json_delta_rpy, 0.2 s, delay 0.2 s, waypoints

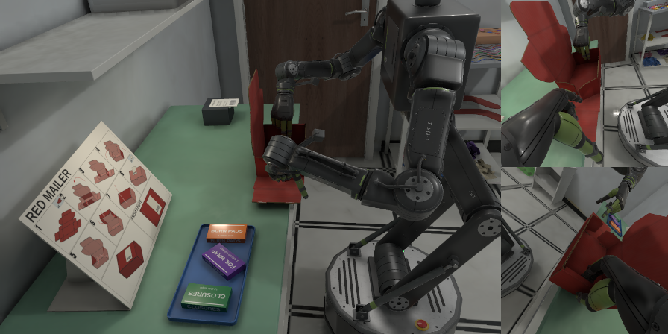R 400 -121 861, 5 -2 -100, 5 100 -1, 7, tips 15 33 124, 23 55 124, 6 55 124, -10 43 52, -22 42 50. L 355 235 895, -30 -18 -94, -44 90 -3, 72, tips 15 12 123, 16 -106 123, 6 -44 74, -10 -41 66, -21 -39 59. Base. Camera 308 1133 1517, 16 -83 -53, -99 -13 -8

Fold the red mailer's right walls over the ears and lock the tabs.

{"right": {"position": {"x": -5.9, "y": -3.1, "z": -20.1}, "rotation": {"roll": -0.2, "pitch": 2.6, "yaw": -0.2}, "grip": 0.00, "thumb": {"thumb_x": 1.1, "thumb_y": 11.4, "thumb_z": -3.0}, "index": {"index_x": -0.2, "index_y": -0.9, "index_z": -0.6}, "middle": {"middle_x": 0.0, "middle_y": 0.4, "middle_z": -0.3}, "ring": {"ring_x": -0.3, "ring_y": -0.1, "ring_z": 4.2}, "little": {"little_x": 1.1, "little_y": 0.0, "little_z": 1.2}}, "left": {"position": {"x": -4.4, "y": -19.3, "z": -32.0}, "rotation": {"roll": 9.2, "pitch": -18.2, "yaw": -13.8}, "thumb": {"thumb_x": 0.9, "thumb_y": 0.6, "thumb_z": 0.4}, "index": {"index_x": 0.5, "index_y": -0.6, "index_z": 0.1}, "middle": {"middle_x": 0.1, "middle_y": 0.4, "middle_z": 0.6}, "ring": {"ring_x": 0.0, "ring_y": 0.0, "ring_z": -0.3}, "little": {"little_x": 0.3, "little_y": 0.0, "little_z": -0.3}}, "base": {"forward": -0.1, "left": -0.8, "turn_left": 0.0}}
